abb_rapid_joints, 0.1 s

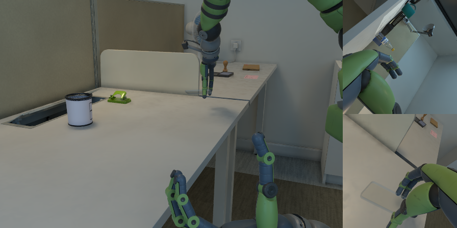R joints -3 41 -79 121 6 16 66, 253 -703 72, 5 6 -100, -60 -79 -8, 60, tips 15 5 147, 22 80 144, 6 80 144. L joints 29 91 34 107 -58 -94 114, 633 28 163, 35 -22 91, -92 12 38, 99, tips 15 16 143, 23 -98 144, 6 -97 144. Torso joints 419. Camera 842 362 340, -37 -88 -28, -92 39 0
T_ROB_R: MoveAbsJ [-3.1,40.8,-79.4,120.6,5.6,15.7,66.0], vmax, fine, tool0;
T_ROB_R: g_MoveTo 59.6;
T_ROB_R: Set_thumb [15.0,5.2,146.5];
T_ROB_R: Set_index [22.5,79.9,144.2];
T_ROB_R: Set_middle [5.9,79.7,144.2];
T_ROB_L: MoveAbsJ [28.6,90.8,34.3,107.0,-57.7,-93.8,114.4], vmax, fine, tool0;
T_ROB_L: g_MoveTo 98.8;
T_ROB_L: Set_thumb [15.1,16.3,142.9];
T_ROB_L: Set_index [23.1,-97.6,143.8];
T_ROB_L: Set_middle [5.9,-97.5,143.6];
Set_torso [418.8];

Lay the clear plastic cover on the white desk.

T_ROB_R: MoveAbsJ [1.4,43.9,-75.0,120.4,6.9,13.0,66.5], vmax, fine, tool0;
T_ROB_R: g_MoveTo 44.6;
T_ROB_R: Set_thumb [16.0,19.2,148.0];
T_ROB_R: Set_index [21.5,66.0,141.4];
T_ROB_R: Set_middle [6.3,73.2,142.6];
T_ROB_L: MoveAbsJ [28.6,90.8,34.3,106.9,-57.8,-93.8,114.5], vmax, fine, tool0;
T_ROB_L: g_MoveTo 98.9;
T_ROB_L: Set_thumb [15.0,16.4,142.9];
T_ROB_L: Set_index [23.1,-97.0,143.7];
T_ROB_L: Set_middle [5.8,-97.1,143.6];
